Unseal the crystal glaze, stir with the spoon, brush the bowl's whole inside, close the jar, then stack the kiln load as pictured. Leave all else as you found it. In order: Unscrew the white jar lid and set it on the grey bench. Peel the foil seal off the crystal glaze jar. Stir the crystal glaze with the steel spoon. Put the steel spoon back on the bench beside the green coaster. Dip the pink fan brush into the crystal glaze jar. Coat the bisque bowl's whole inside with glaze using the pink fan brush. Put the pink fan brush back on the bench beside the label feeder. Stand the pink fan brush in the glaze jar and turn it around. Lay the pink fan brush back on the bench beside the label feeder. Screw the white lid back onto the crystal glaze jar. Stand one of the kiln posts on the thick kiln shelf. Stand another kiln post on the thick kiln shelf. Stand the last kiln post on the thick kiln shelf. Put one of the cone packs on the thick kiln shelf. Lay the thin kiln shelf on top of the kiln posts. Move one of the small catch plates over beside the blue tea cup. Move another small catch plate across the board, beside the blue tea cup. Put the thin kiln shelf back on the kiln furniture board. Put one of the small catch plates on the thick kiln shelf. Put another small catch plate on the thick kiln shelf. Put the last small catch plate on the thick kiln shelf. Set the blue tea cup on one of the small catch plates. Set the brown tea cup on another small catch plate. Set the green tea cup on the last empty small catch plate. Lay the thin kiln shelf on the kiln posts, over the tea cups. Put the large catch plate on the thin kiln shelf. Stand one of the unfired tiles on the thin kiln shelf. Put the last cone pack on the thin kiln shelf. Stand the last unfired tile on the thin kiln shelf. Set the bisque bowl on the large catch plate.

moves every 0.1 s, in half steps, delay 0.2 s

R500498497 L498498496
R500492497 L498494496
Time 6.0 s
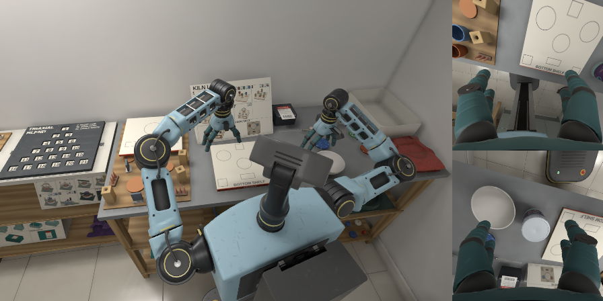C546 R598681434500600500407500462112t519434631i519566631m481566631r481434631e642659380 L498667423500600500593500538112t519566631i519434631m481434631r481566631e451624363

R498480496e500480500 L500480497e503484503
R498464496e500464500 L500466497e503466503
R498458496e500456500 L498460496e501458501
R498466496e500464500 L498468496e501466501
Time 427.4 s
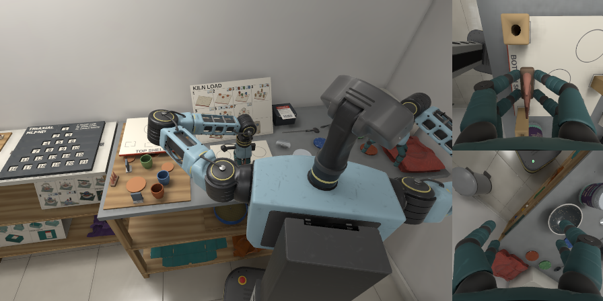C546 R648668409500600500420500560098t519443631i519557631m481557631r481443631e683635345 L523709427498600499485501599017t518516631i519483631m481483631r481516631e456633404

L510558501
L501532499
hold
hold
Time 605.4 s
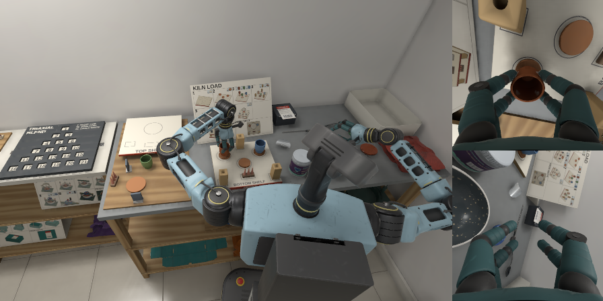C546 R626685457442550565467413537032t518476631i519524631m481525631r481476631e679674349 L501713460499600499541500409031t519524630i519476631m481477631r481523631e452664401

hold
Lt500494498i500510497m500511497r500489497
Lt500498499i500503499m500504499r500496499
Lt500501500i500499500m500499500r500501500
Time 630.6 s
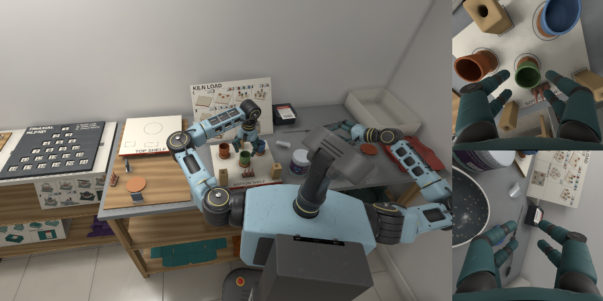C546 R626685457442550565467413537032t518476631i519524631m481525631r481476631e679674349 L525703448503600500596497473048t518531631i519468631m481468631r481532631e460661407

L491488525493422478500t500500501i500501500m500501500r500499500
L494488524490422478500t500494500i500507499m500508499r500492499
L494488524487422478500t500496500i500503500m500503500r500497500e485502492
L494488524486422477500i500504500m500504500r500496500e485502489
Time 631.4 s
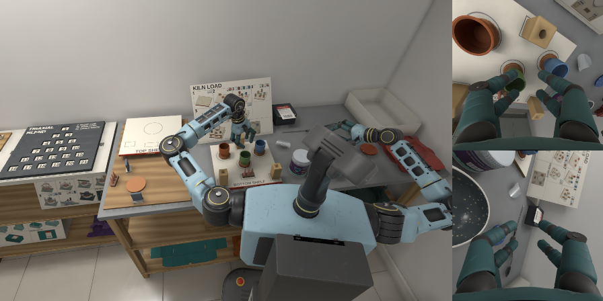C546 R626685457442550565467413537032t518476631i519524631m481525631r481476631e679674349 L524699459531595503567475570023t518521630i519481629m481482630r481519630e454663403

L494488524477426474500
L494490524476426473500
L494490522475428474500i500499500
L493488523473428473500
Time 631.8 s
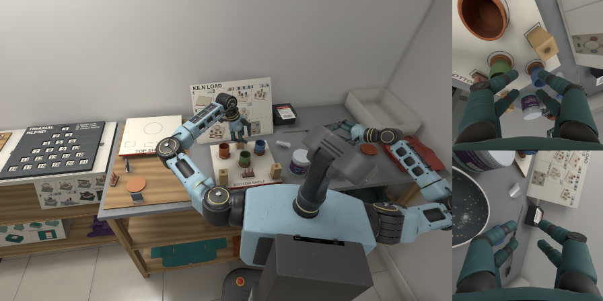C546 R626685457442550565467413537032t518476631i519524631m481525631r481476631e679674349 L523697464544590508524480595029t518523631i519478631m481477631r481523631e452664401

L496488523472428472500
L494488524470430470500
L494490524469432469500
L496490523469432469500
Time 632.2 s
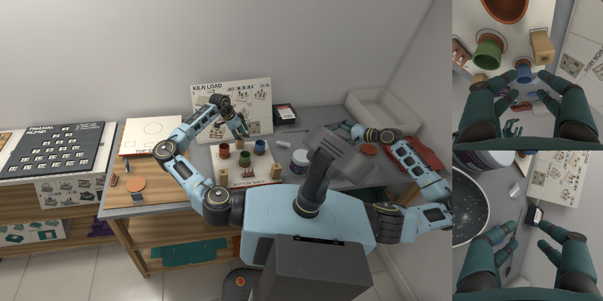C546 R626685457442550565467413537032t518476631i519524631m481525631r481476631e679674349 L523695468552584514483495598030t518523631i519477631m481477631r481523631e450665399

L496490523467432468500
L494488522466434466500
L494488522464436465500
L496488523465436464500
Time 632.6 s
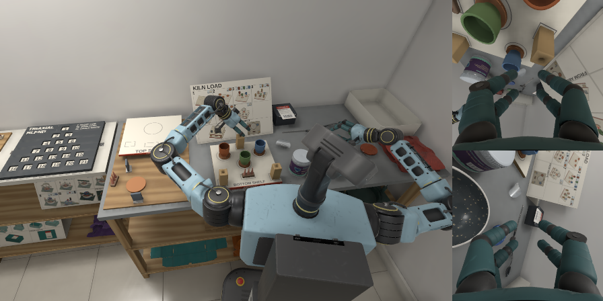C546 R626685457442550565467413537032t518476631i519524631m481525631r481476631e679674349 L522693473561576521445521581030t518523631i519477631m481477631r481523631e448666397

L496490523464438462500
L496490523462438461500
L496488523461440460500e489498488
L496488523462440458500
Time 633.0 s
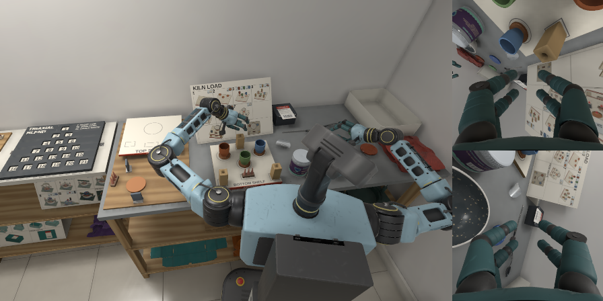C546 R626685457442550565467413537032t518476631i519524631m481525631r481476631e679674349 L521691477567568530427551546030t518523631i519477631m481477631r481523631e446667395

L496488523464442457500
L496490523462444455500
L496490523461446454500
L495490520462448455500
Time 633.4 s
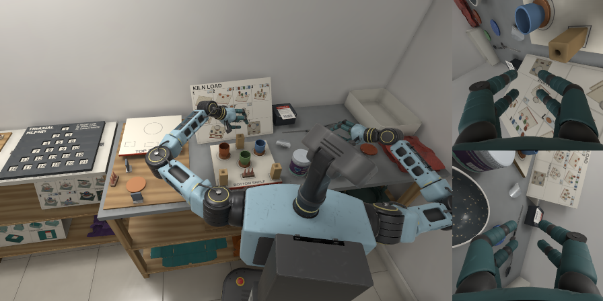C546 R626685457442550565467413537032t518476631i519524631m481525631r481476631e679674349 L521689482570558541435576504030t518523631i519477631m481477631r481523631e444667393

L496492513474464469500
hold
hold
hold
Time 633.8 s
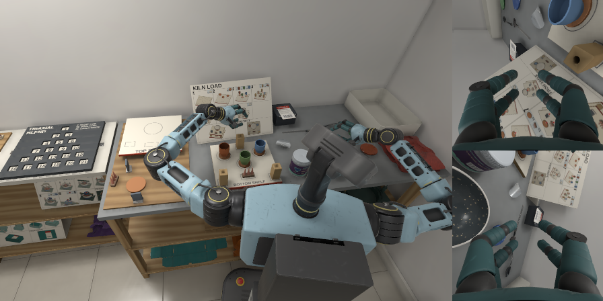C546 R626685457442550565467413537032t518476631i519524631m481525631r481476631e679674349 L520687486571550550458586471030t518523631i519477631m481477631r481523631e443667392

hold
B499502501
B497511503
B494524507
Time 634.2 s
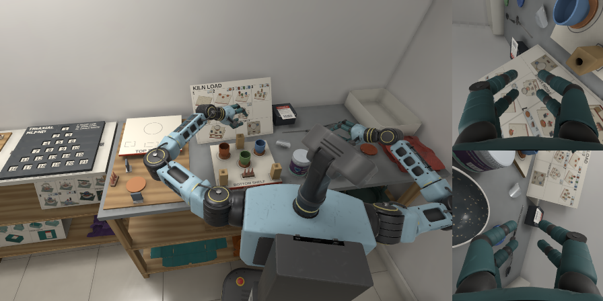C546 R626685457442550565467413537032t518476631i519524631m481525631r481476631e678674349 L520687486571550550459586471030t518523631i519477631m481477631r481523631e443667392

B491536511
B488546514
B486554516
B484558518
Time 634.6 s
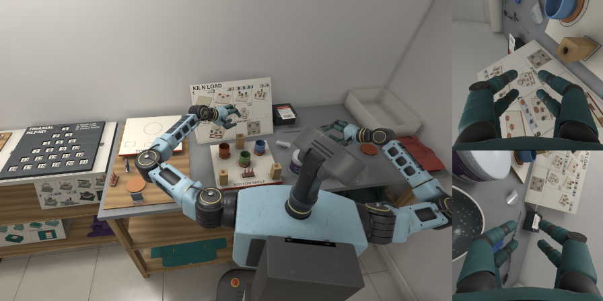C546 R606685457440550563466413536032t518476631i519524631m481525631r481476631e663674351 L500687483569550552460586470030t518523631i519477631m481477631r481523631e426667386

B484560518
L503498497 B484559518
B486554516
B488546514
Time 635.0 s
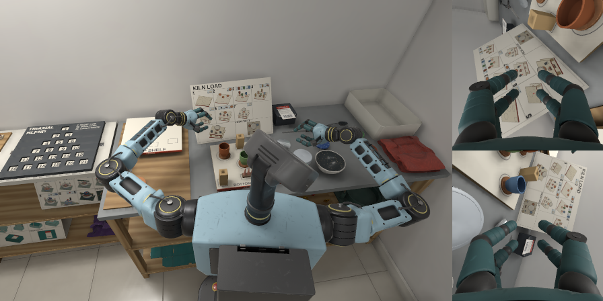C546 R572685455437550559464413534032t518476631i519524631m481525631r481476631e635674353 L465687476566550556462587468030t518523631i519477631m481477631r481523631e396667375

B490537511
B493526508
B497513504
B500507502
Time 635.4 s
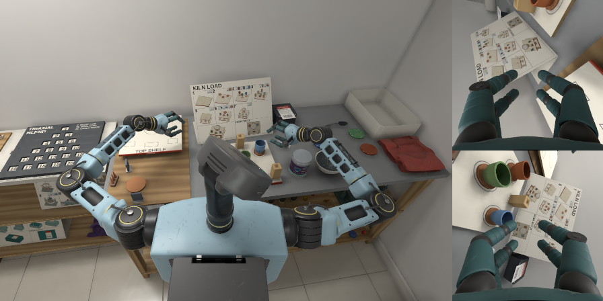C546 R551685453435550557462414533032t518476631i519524631m481525631r481476631e617674353 L443687470564550558463587466030t518523631i519477631m481477631r481523631e378667368

B501513504
B502525507
B503538511
B503548514
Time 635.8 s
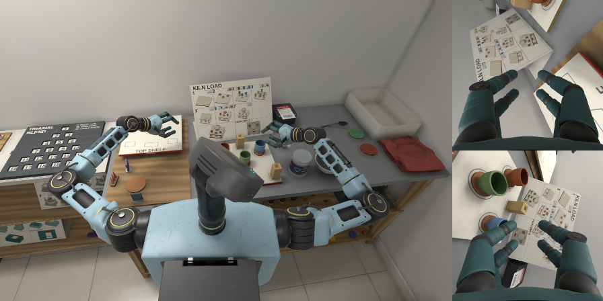C546 R547686454434550556463413533032t518476631i519524631m481525631r481476631e610674355 L439687470563551559463586466030t518523631i519477631m481477631r481523631e371667366

B504555515
B504559516
B504561517
B504560517
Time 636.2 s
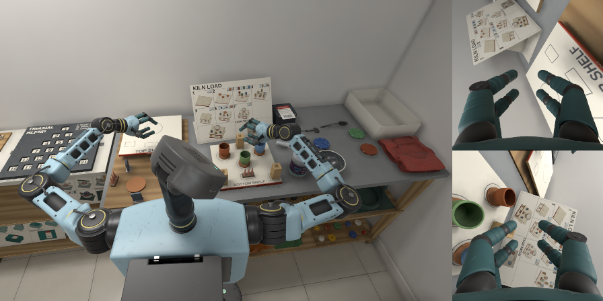C546 R517685457432550554461413531032t518476631i519524631m481525631r481476631e584674361 L408687468561550561465587464030t518523631i519477631m481477631r481523631e345667362

B504556516
B503549514
B502540511
B502529508
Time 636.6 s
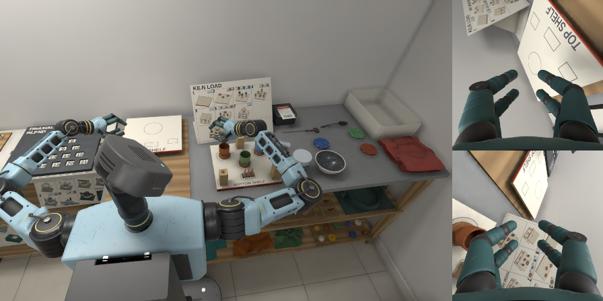C546 R484685459430550550459413529032t518476631i519524631m481525631r481476631e557674367 L375687465558550564467587463030t518523631i519477631m481477631r481523631e318667356

B501517505
hold
hold
hold
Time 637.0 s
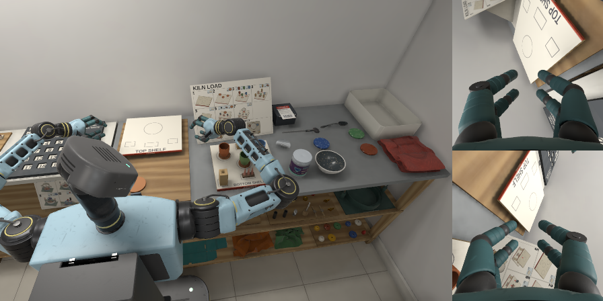C546 R470685460429550549459413528032t518476631i519524631m481525631r481476631e548674368 L360688463557550566468587462030t518523631i519477631m481477631r481523631e309667353

hold
hold
hold
hold
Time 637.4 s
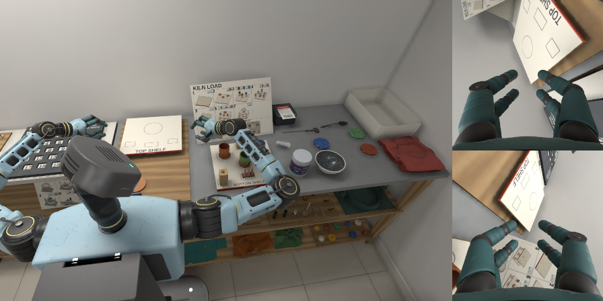C546 R471685460428550549459413528032t518476631i519524631m481525631r481476631e548674368 L361687463556550566467586462030t518523631i519477631m481477631r481523631e309667353

hold
hold
hold
hold
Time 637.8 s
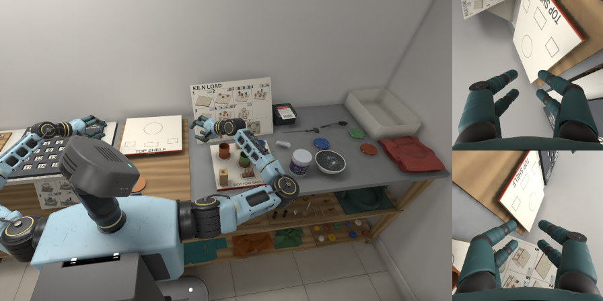C546 R471685460428550549459413528032t518476631i519524631m481525631r481476631e548674368 L362687463556550566467586462030t518523631i519477631m481477631r481523631e309667353

R478520521t500501500r500501500 L505526534
R456540544t500504499i500494499m500495500r500506499 L508552572
R440556561t500501500i500499500m500499501r500501500 L513574600
R437562567m500499500 L511574601
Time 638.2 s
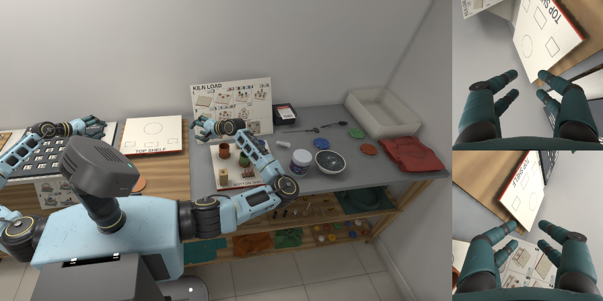C546 R467688463428550549459413528031t518477631i519524631m481524631r481477631e545677372 L362691468557550565467587462030t518523631i519477631m481477631r481523631e312669358

R438560563 L509550565
R441554554501502499500 L504522525
R458536535
hold
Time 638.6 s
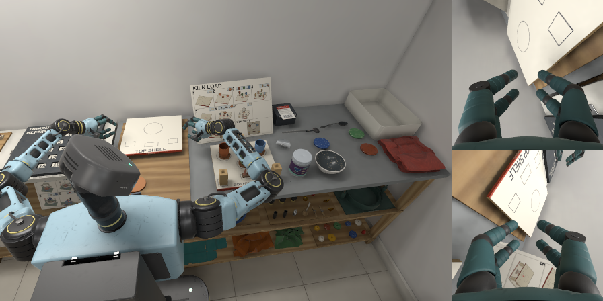C546 R458698474428550548459413528029t518477631i519523631m481523631r481477631e534684383 L364701482557550565467586462030t518523631i519477631m481477631r481523631e322674369

hold
L501498499
hold
hold
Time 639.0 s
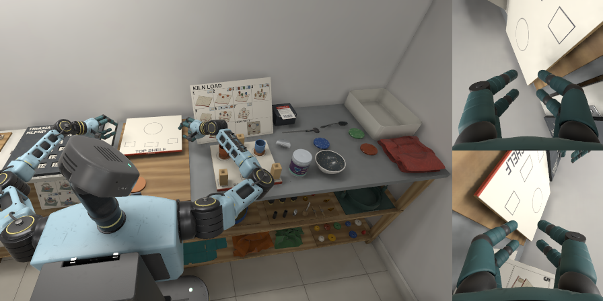C546 R454701477429550549458414528030t518477631i519523631m481523631r481477631e532685385 L364701482556550566467586462030t518523631i519477631m481477631r481523631e322674369

hold
R499498499
hold
hold
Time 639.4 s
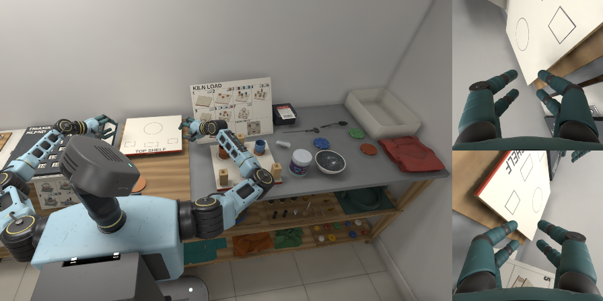C546 R454701478429550549458414528030t518477631i519523631m481523631r481477631e532685385 L364701482556550566467586462030t518523631i519477631m481477631r481523631e322674369

hold
hold
hold
R500498497
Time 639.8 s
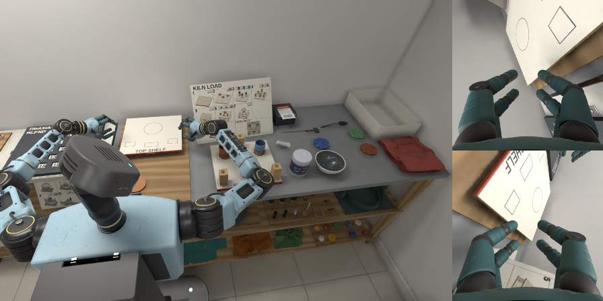C546 R454701478429550549458414528030t518477631i519523631m481523631r481477631e531685385 L364701482556550566467586462030t518523631i519477631m481477631r481523631e322674369

hold
hold
hold
hold
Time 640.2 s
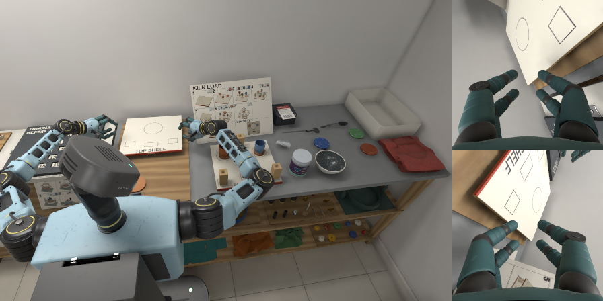C546 R454701478429550549458414528030t518477631i519523631m481523631r481477631e531685385 L364701482556550566467586462030t518523631i519477631m481477631r481523631e322674370

hold
hold
hold
hold
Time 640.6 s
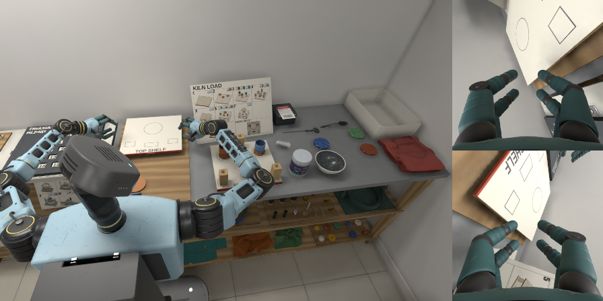C546 R454701478429550549458414528030t518477631i519523631m481523631r481477631e531685385 L364701482556550566467586462030t518523631i519477631m481477631r481523631e322674370

hold
hold
hold
hold
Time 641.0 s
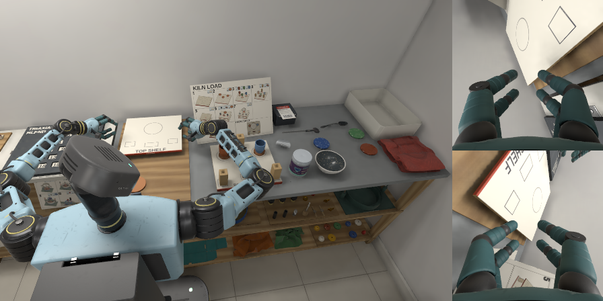C546 R454701478429550549458414528030t518477631i519523631m481523631r481477631e531685385 L364701482556550566467586462030t518523631i519477631m481477631r481523631e322674370

hold
hold
hold
hold
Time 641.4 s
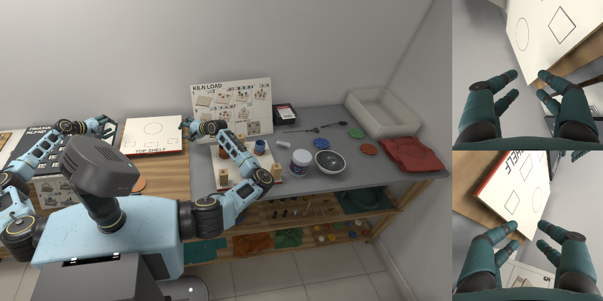C546 R454701478429550549458414528030t518477631i519523631m481523631r481477631e531685385 L364701482556550566467586462030t518523631i519477631m481477631r481523631e322674369

hold
hold
hold
hold
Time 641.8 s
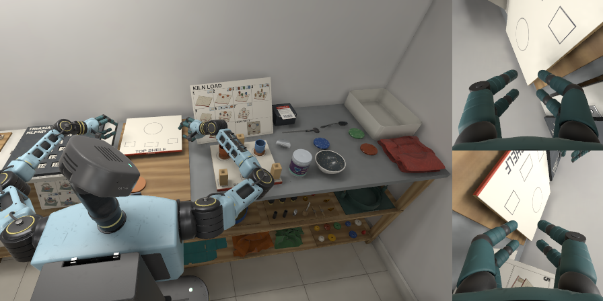C546 R454701478429550549458414528030t518477631i519523631m481523631r481477631e531685385 L364701482556550566467586462030t518523631i519477631m481477631r481523631e322674369

hold
hold
hold
hold
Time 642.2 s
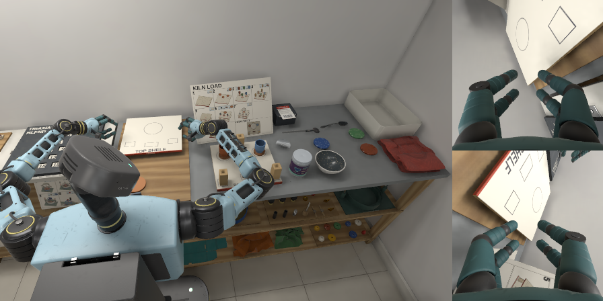C546 R454701478429550549458414528030t518477631i519523631m481523631r481477631e531685385 L364701482556550566467586462030t518523631i519477631m481477631r481523631e322674369

hold
hold
hold
hold
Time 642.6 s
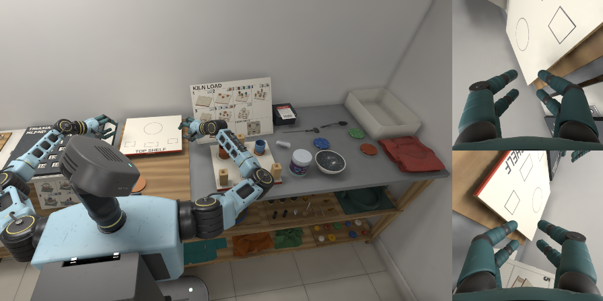C546 R454701478429550549458414528030t518477631i519523631m481523631r481477631e531685385 L364701482556550566467586462030t518523631i519477631m481477631r481523631e322674369

hold
hold
hold
hold
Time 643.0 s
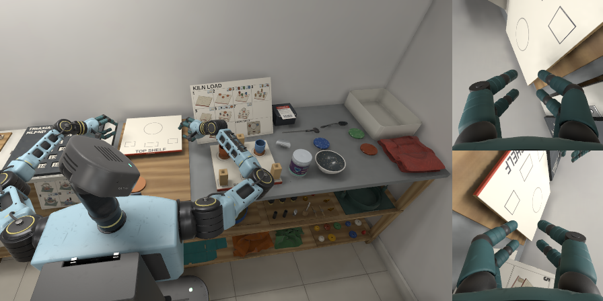C546 R454701478429550549458414528030t518477631i519523631m481523631r481477631e531685385 L364701482556550566467586462030t518523631i519477631m481477631r481523631e322674369

hold
hold
hold
hold
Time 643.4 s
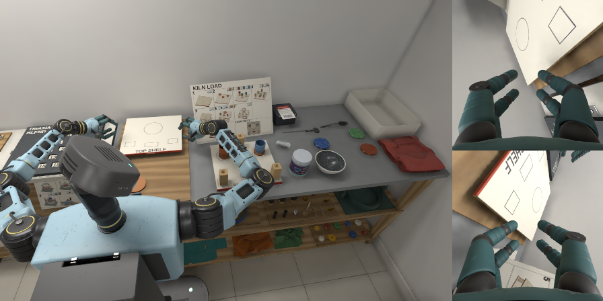C546 R454701478429550549458414528030t518477631i519523631m481523631r481477631e531685385 L364701482556550566467586462030t518523631i519477631m481477631r481523631e322674369

hold
hold
hold
hold
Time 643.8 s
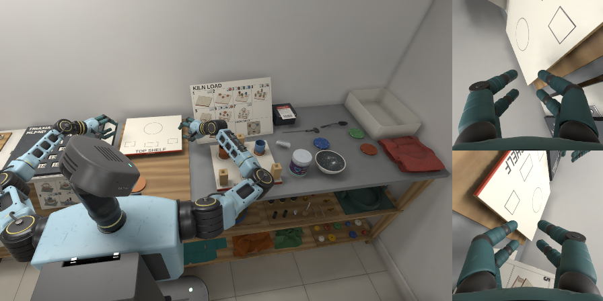C546 R454701478429550549458414528030t518477631i519523631m481523631r481477631e531685385 L364701482556550566467586462030t518523631i519477631m481477631r481523631e322674369

hold
hold
hold
R500528497 L500528497
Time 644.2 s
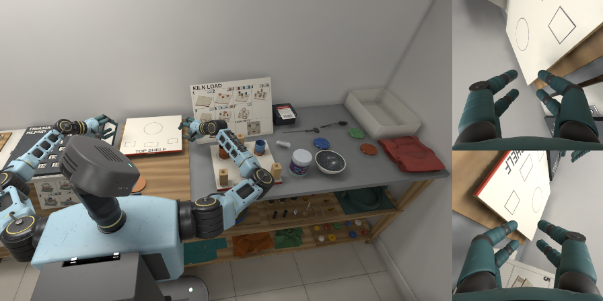C546 R454701478429550549458414528030t518477631i519523631m481523631r481477631e531685385 L364701482556550566467586462030t518523631i519477631m481477631r481523631e322674369

R500556497 L500558497
R500576500 L501578499
R497578500 L503578500
R490566505 L512566505
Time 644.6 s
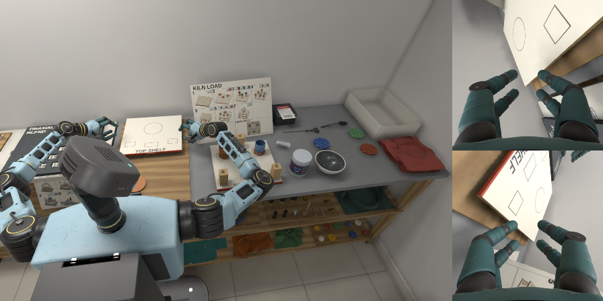C546 R454707478429550549458414529030t518477631i519523631m481523631r481477631e531689384 L364708482556550566467586462030t518523631i519477631m481477631r481523631e323678370

R478550510e475516513 L525550514
R464528519 L538528523
R455512527 L544512532
R452502530 L547500534
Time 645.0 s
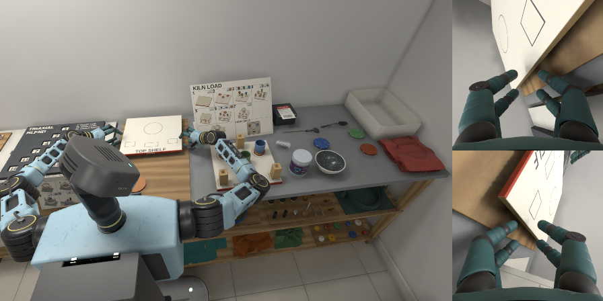C546 R451719479429550549459414528030t518477631i519523631m481523631r481477631e527692386 L366719484557550565467587462030t518523631i519477631m481477631r481523631e328682373

R455498535 L544498532
R465498542 L531498520
R473496548
R479496551
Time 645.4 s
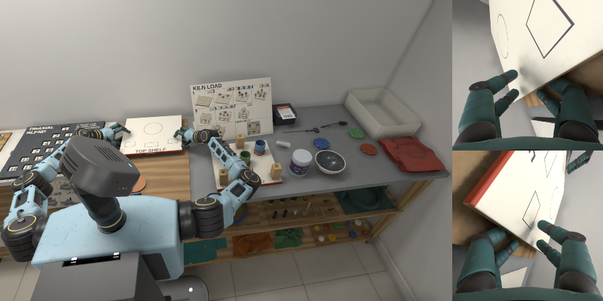C546 R443720486428550548458414528030t518477631i519523631m481523631r481477631e517693392 L374720490557550565467586462030t518523631i519477631m481477631r481523631e336682379

R481496548
R488496532
hold
hold
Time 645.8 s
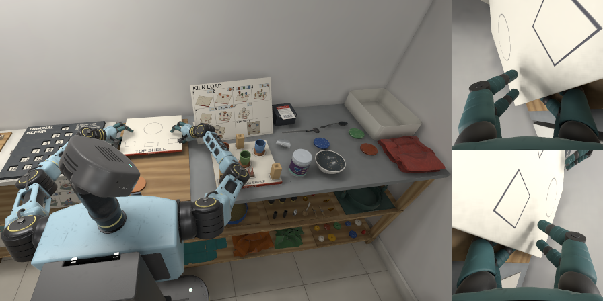C546 R439720495428550548458414528030t518477631i519523631m481523631r481477631e507691397 L375720491556550566467586462030t518523631i519477631m481477631r481523631e336682379

L501496496
Rt501500500
Rt501501500i500495500m500496500r500505500 Lt500494500i500504500m500505500r500494500
Rt500501500
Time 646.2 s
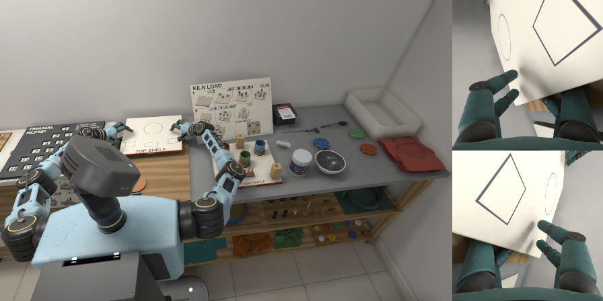C546 R439720496429550549458414528030t518477631i519523631m481523631r481477631e506691397 L375720491556550566467586462030t518523631i519477631m481477631r481523631e336682379

Ri500495500m500496500r500505500 Lt500494500i500504501m500506500
Ri500495500m500496500r500505500 Lt500499500i500504501m500506500r500494500
Ri500495500m500496500r500505500 Li500505500m500506500r500494500
Ri500495500m500496500r500501500 Li500506500m500506500r500494500
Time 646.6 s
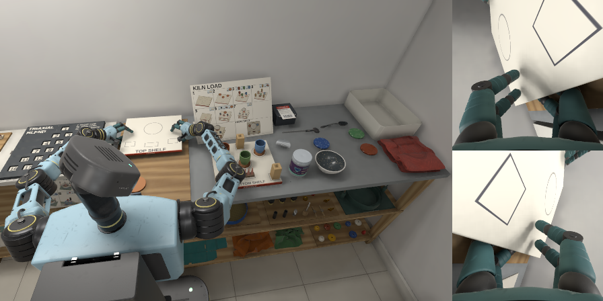C546 R439720496429550549458414528026t518477631i519519631m481519631r481482631e506691397 L375720491556550566467586462021t518518632i519481631m481482631r481518631e336682379

Ri500495500m500496501 Li500506500m500506500r500500499
Ri500495500m500496500 Li500506500m500506500
Ri500495500m500496500 Li500506500m500500499
Ri500495500m500495500 Li500506499
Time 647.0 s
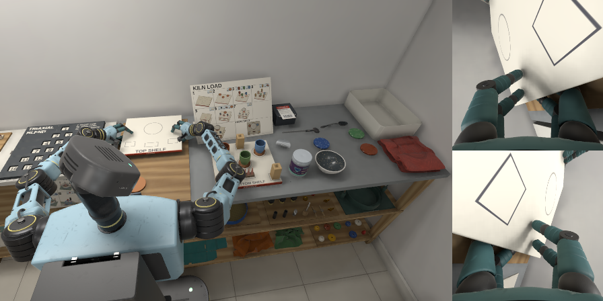C546 R439720496429550549458414528019t518477631i519512631m481514631r481482632e506691397 L375720491556550566467587462015t518519632i519487632m481488632r481517632e336682379

Ri500500499m500495500 Lt500494498i500507497m500509496r500491497
Ri500501500m500495500 Lt500485494i500519490m500522490r500478491
Rt500505499i500492497m500494498r500508498 Lt500477489i500530480m500532481r500467482
Rt500514495i500478490m500482490r500521491 Lt500478489i500532478m500533479r500465480
